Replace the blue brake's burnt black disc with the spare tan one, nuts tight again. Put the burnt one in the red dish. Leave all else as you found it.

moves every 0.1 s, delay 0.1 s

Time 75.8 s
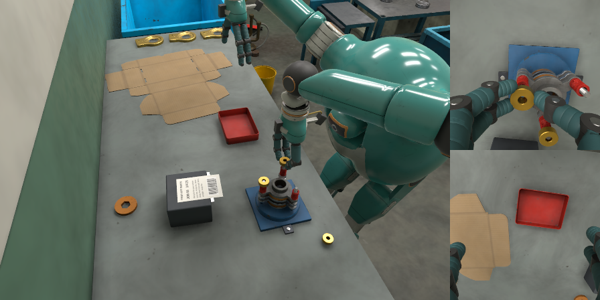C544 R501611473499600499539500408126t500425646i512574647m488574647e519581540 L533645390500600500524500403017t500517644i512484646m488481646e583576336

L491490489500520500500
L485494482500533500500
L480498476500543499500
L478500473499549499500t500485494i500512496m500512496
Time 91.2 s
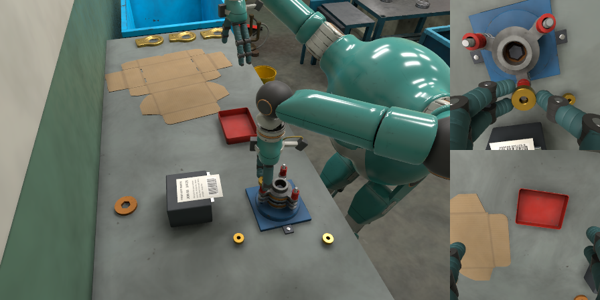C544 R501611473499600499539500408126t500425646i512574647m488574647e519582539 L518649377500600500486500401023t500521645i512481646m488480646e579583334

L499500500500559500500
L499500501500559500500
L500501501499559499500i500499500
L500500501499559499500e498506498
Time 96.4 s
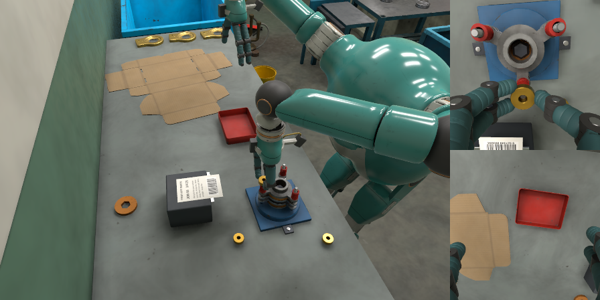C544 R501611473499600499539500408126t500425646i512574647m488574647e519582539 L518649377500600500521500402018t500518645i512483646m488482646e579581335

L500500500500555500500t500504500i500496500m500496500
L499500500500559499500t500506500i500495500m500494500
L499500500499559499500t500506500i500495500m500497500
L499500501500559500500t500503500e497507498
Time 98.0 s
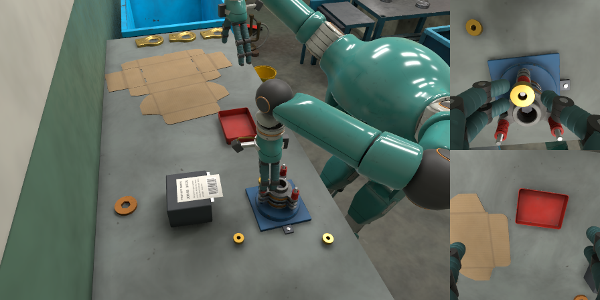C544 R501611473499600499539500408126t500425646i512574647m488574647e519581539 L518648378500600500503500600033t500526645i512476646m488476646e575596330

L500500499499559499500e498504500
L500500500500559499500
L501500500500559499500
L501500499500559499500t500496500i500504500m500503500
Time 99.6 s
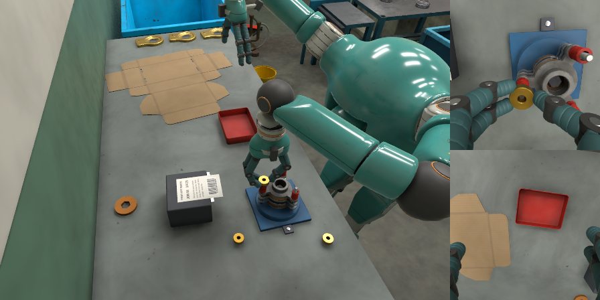C544 R501611473499600499539500408126t500425646i512574647m488574647e519581539 L519649377500600500597500525017t500516644i512482646m488481646e574600329

L500500500501441500500t500484493i500513495m500514495
L500500500500441500500t500482492i500515494m500516494
L501500500500441501500t500481491i500516494m500516494e504490501
L501500500500441501500
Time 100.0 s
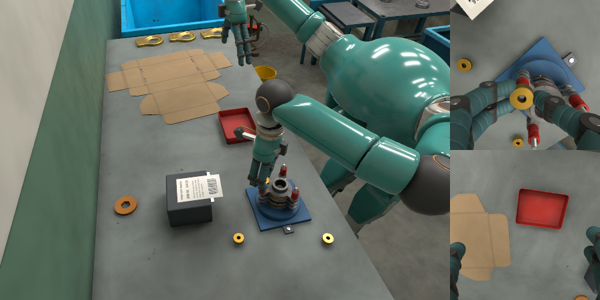C544 R501611473500600499539500408126t500425646i512574647m488574647e519582539 L518649378500600500541500591017t500516644i512483646m488481646e574598330

L501500499501441500500
L501500499501441500500
L502500499500440500500e503490502
L502500500500440500500
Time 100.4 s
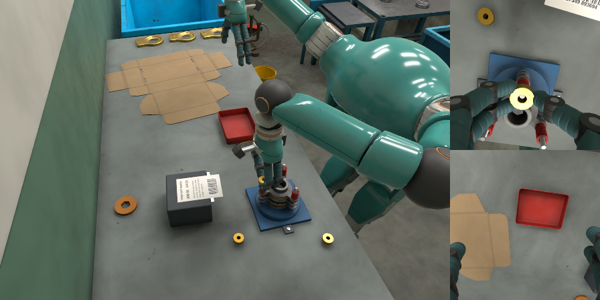C544 R501611473500600499539500408126t500425646i512574647m488574647e519582539 L517649378499600500454500589016t500516644i512483646m488482646e575594330

L502500500501441501500
L502500500501441501500e504491502
L503500500501441500500
L503500500501441500500
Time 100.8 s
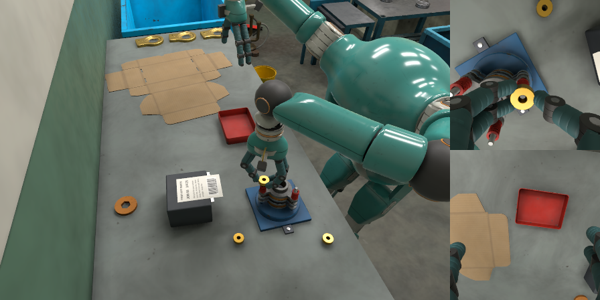C544 R501611473500600499539500408126t500425646i512574647m488574647e519582539 L517649377499600500402499519016t500516644i512484646m488482646e577590331

L502500500500441500500e503490503
L502500501500441500500i500513495
L502500501501441501500
L502500501501441501500e504490503
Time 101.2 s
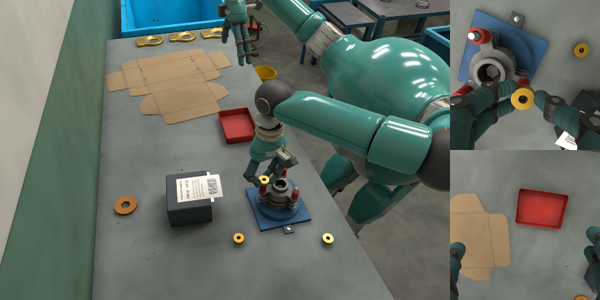C544 R501611473499600499539500408126t500425646i512574647m488574647e519582539 L518649376500600499424499435016t500517644i512484646m488483646e578586333

L502500501501441500500t500484493i500510496m500511496
L502500501500441500500t500495498i500503499m500504499
L502500501500450500500t500501500i500499500m500499500
L501500501500491500500t500502500i500498500m500498500
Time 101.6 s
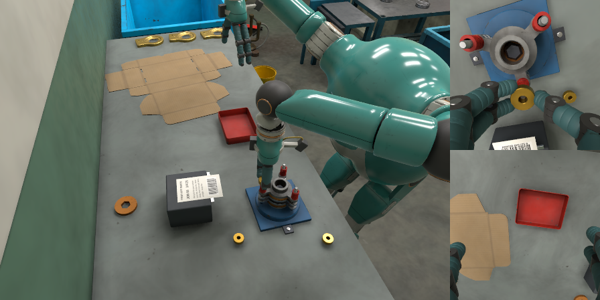C544 R501611473499600499539500408126t500425646i512574647m488574647e519582539 L518648376500600500503500400017t500517644i512484646m488482646e579582334

L500501500500535500500t500503500i500497500m500497500e499504498
L499501500500555500500t500504500i500496500m500496500
L499500500500559499500
L499500500499559499500m500499500
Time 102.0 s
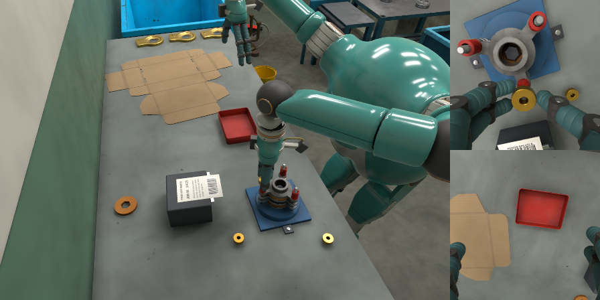C544 R501611473499600499539500408126t500425646i512574647m488574647e519581539 L518649377500600500475500403024t500521645i512481646m488479646e579584333

L499500501499559500500t500502500i500497500m500499500e497507498
L499500501500559499500
L499500501500559499500t500502501i500497501m500499501
L500500501500559500500m500499501
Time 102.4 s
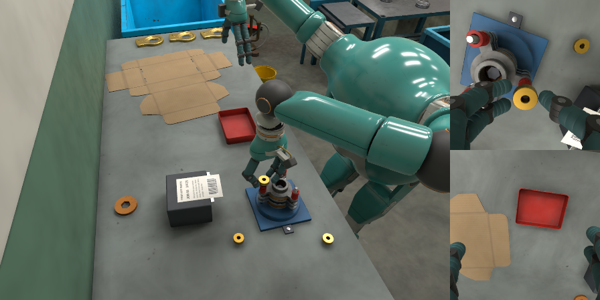C544 R501611473499600499539500408126t500425646i512574647m488574647e519581540 L518649377500600500409500460029t500524645i512478646m488477646e577588332

L500500501500559500500e499506498
L500500501499559499500m500499500
L501499501499559499500
L501500501500559500500
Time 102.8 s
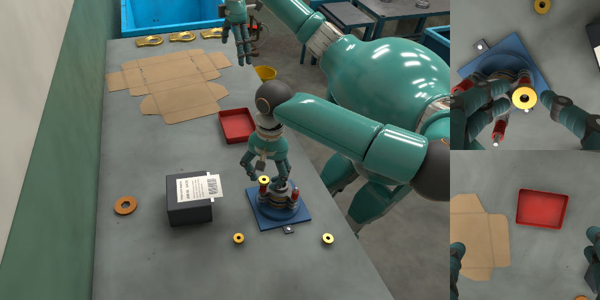C544 R501611473500600499539500408126t500425646i512574647m488574647e519582539 L518649377500600500411500546032t500525646i512476647m488476647e576591331

L501501500500559500500e499506498
L501500500499559499500
L501499501499559499500
L501500500500559499500
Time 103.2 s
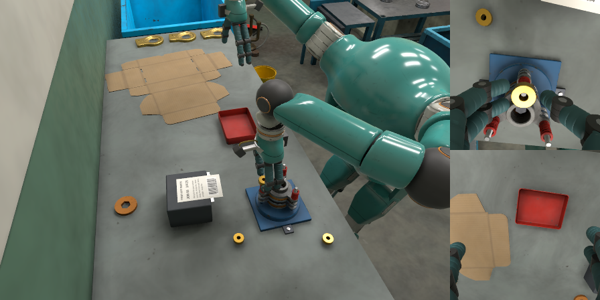C544 R501611473499600499539500408126t500425646i512574647m488574647e519582539 L518648378500600500481500598033t500525646i512476647m488476647e575595330

L501501500500559499500e498506499
L501501499500559500500
L500500500500559500500
L500500499499558499500
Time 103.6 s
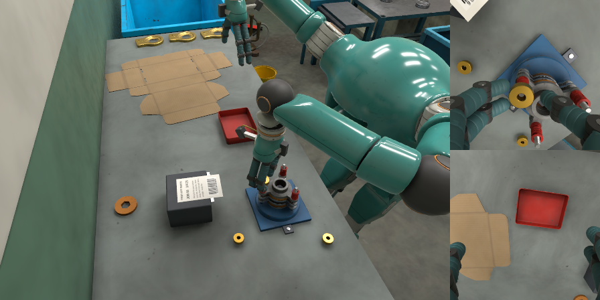C544 R501611473499600499539500408126t500425646i512574647m488574647e519581539 L519648378500600500565500576033t500525646i512476647m488475647e575598329

L500500499499559499500t500495500i500505500m500504500e499505499
L500500499500559499500t500494500m500505500
L500500499500555500500t500494500i500505500m500505500
L500500499500534500500t500494500i500506500m500505500
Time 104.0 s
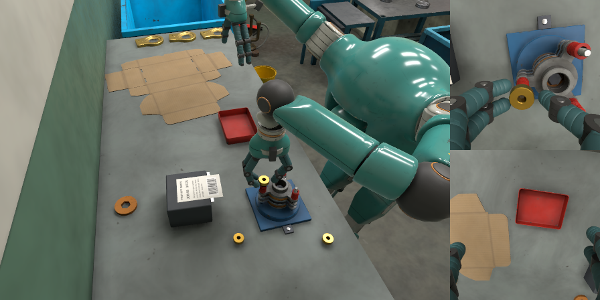C544 R501611473499600499539500408126t500425646i512574647m488574647e519581539 L519649377500600500600500497027t500522646i512479647m488478647e574601329

L501500500500512500500i500505500m500505500
Lt500497499i500503499m500502499
Lt500489495i500509497m500509497
L500500500500496500500t500482491i500514494m500515494
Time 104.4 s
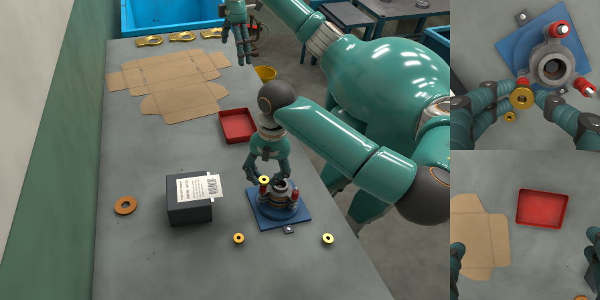C544 R501611473499600499539500408126t500425646i512574647m488574647e519581539 L519648377499600500594501467020t500518646i512481647m488480647e574603328

L500500501500476500500t500480490i500516493m500516493
L500499501500455500500t500480490i500517493m500517493e501492502
L500499501500446500500
L500499501500444501500
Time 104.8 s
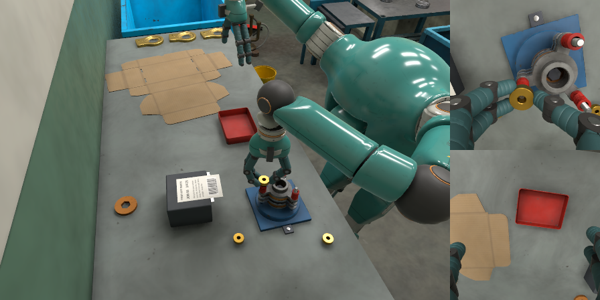C544 R501611473499600499539500408126t500425646i512574647m488574647e519582539 L519649377500600500600500502016t500516645i512483646m488482646e574601329

L500498501500443501500e502490502
L500498500501443501500
L500498500501443501500
L500498500501444500500
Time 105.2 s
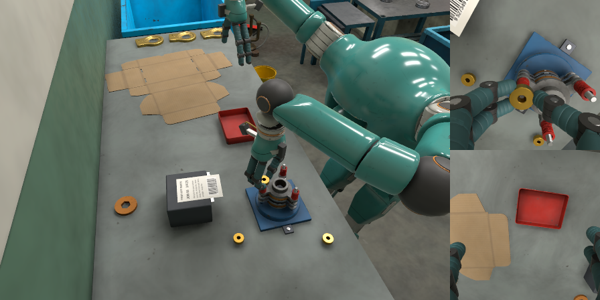C544 R501611473499600499539500408126t500425646i512574647m488574647e519581539 L518649378500600500564501577016t500516645i512483646m488482646e575598329

L501498500500444500500e502489503
L501498499500443501500
L501498499500443501500
L501497499501444500500
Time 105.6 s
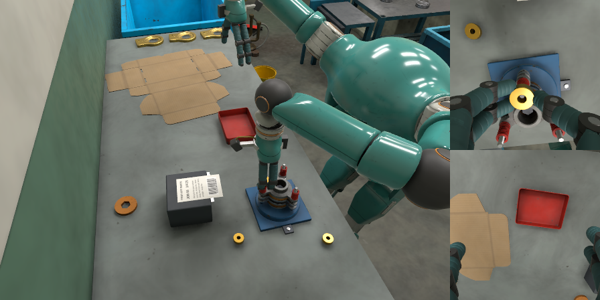C544 R501611473500600499539500408126t500425646i512574647m488574647e519581539 L518649378499600500484500599016t500516645i512483646m488482646e575595330

L502497499501444500500e503491502
L502497499500443501500
L502497500500443501500
L502497500501444500500e503490503
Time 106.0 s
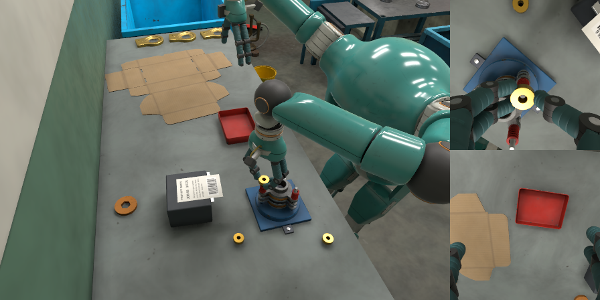C544 R501611473500600499539500408126t500425646i512574647m488574647e519582539 L517648377500600500415500553016t500517645i512483646m488483646e576592331

L502497500501444500500
L503497500500444501500
L503497500500443501500
L502497500501443500500e504488504
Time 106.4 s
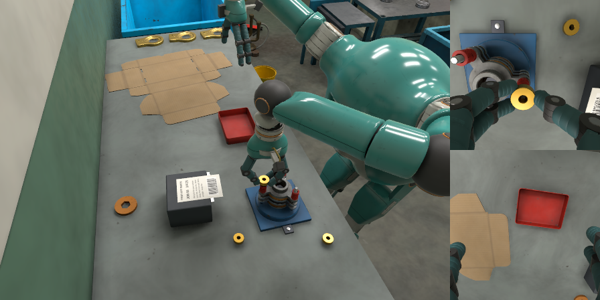C544 R501611473500600499539500408126t500425646i512574647m488574647e519582539 L517648377500600500404499470016t500517645i512484646m488483646e577588332

L502496500501444500500
L502498500500444501500
L502500500500444501500
L502500500500444500500
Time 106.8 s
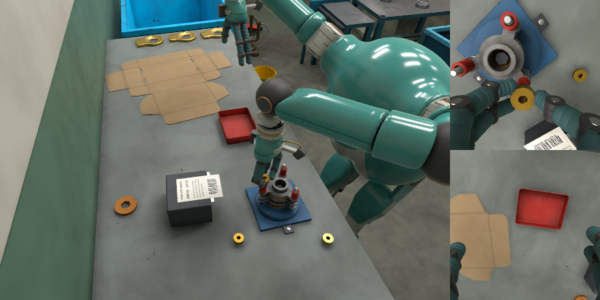C544 R501611473499600499539500408126t500425646i512574647m488574647e519582539 L518647377500600500460500408016t500517645i512484646m488483646e579584333

L502499500501443500500e503489505
L501499500501447501500
L501499500500468501500
L500500500500489500500
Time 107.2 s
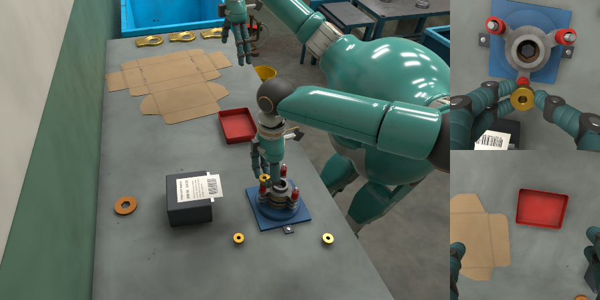C544 R501611473499600499539500408126t500425646i512574647m488574647e519582539 L519647377500600500541500409016t500517645i512484646m488483646e580580335

L500500500
hold
L500498500
L500492500
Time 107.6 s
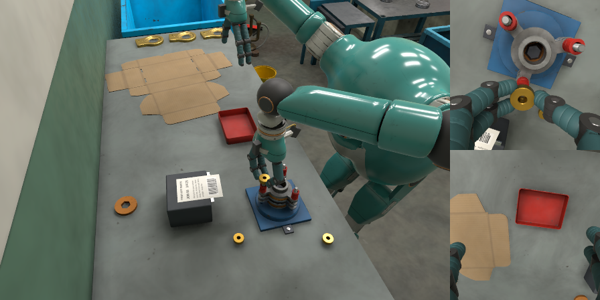C544 R501611473499600499539500408126t500425646i512574647m488574647e519582539 L519647377500600500550500413016t500517645i512484646m488483646e580579335

L502486499500502500500
L506486493500512500500
L510490486500524499500
L516495478499538499500
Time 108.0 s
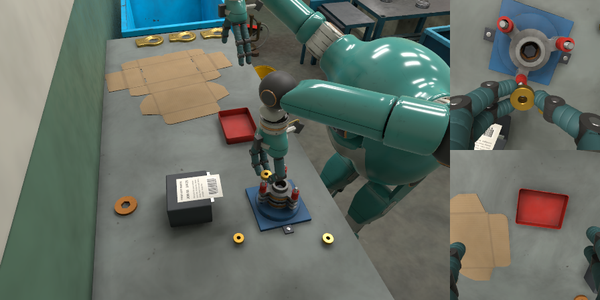C544 R501611473499600499539500408126t500425646i512574647m488574647e519582539 L520643375499600500543500410016t500517645i512484646m488483646e582579334

L521498472499548499500e525509479
L524499470500554499500e529510479
L524500469500556499500e531511480
L524501469500556499500
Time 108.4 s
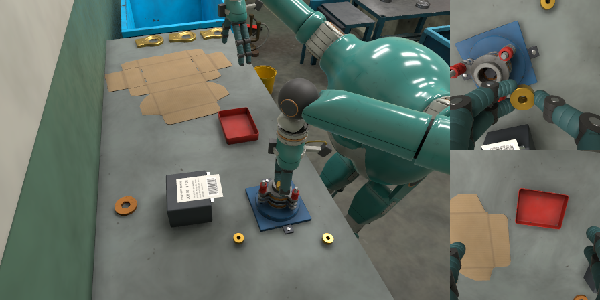C544 R501611473499600499539500408126t500425646i512574647m488574647e519581539 L528641364500600500477500403016t500517645i512484646m488483646e592582326

L524501469500556499500
L524506469500556499500
L524514470499555499500
L521526472499550499500e527514490
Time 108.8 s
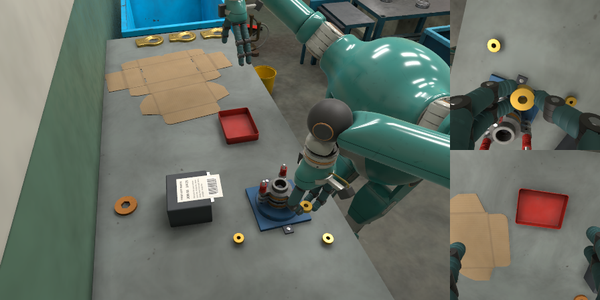C544 R501611473499600499539500408126t500425646i512574647m488574647e519582539 L539643350500600501411500453016t500517645i512484646m488483646e606589318

L517537477500542499500e524513492
L512545484500530500500
L508548491500519500500
L504541496500509500500
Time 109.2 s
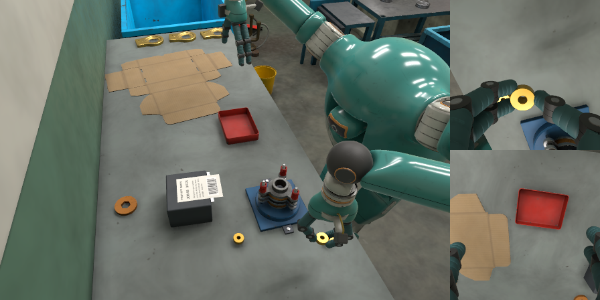C544 R501611473499600499539500408126t500425646i512574647m488574647e519582539 L547658340500600500401500514016t500517645i512484646m488483646e616596314

L501532498500503500500
L500522500
L500514501t500484493i500512495m500512496
L500507500t500494498i500504499m500504499
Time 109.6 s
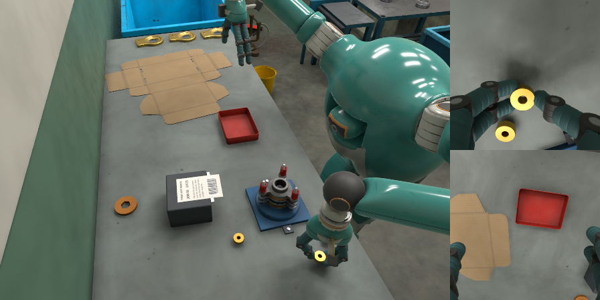C544 R501611473499600499539500408126t500425646i512574647m488574647e519582539 L548673339500600500403500523016t500517645i512484646m488483646e616600313

Lt500501500i500499500m500499500
L500500500t500502500i500498500m500498500
Lt500503500i500497500m500497500
Lt500504500i500496500m500496500
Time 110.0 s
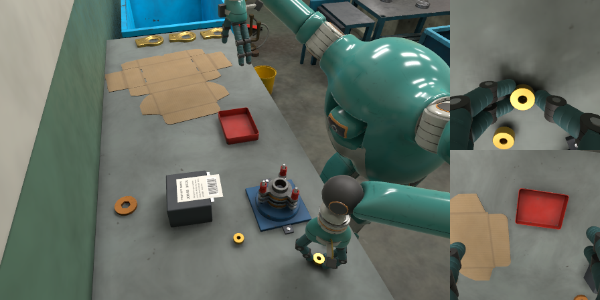C544 R501611473499600499539500408126t500425646i512574647m488574647e519582539 L548675339500600500403500522020t500519645i512482646m488481646e615600313

Lt500506500i500494500m500494500
Lm500496500
Lt500504500
hold
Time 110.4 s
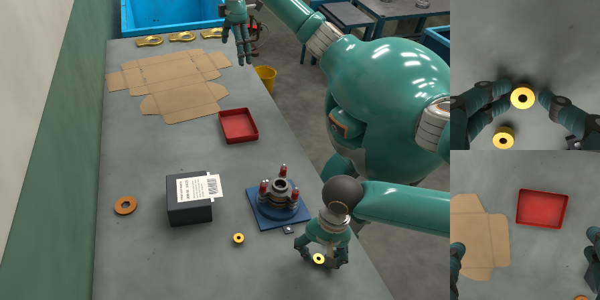C544 R501611473499600499539500408126t500425646i512574647m488574647e519582539 L548675339500600500403500522031t500524645i512477646m488476646e615600313

hold
hold
L500492500
L500483500
L500473501
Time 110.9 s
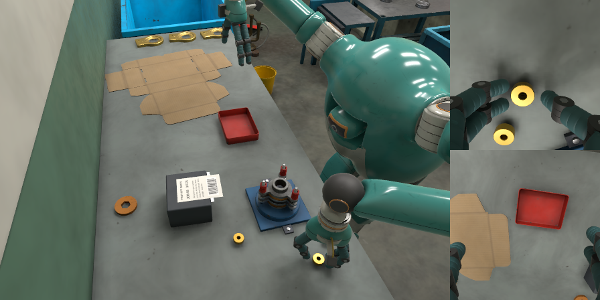C544 R501611473499600499539500408126t500425646i512574647m488574647e519582539 L548672339500600500403500522034t500526645i512475646m488475646e616600313

L499465503500499500500e504488503
L497458507500497500500
L495455513500494500500t500497500i500503500m500503500
L493459522500491500500t500498500i500502500m500502500
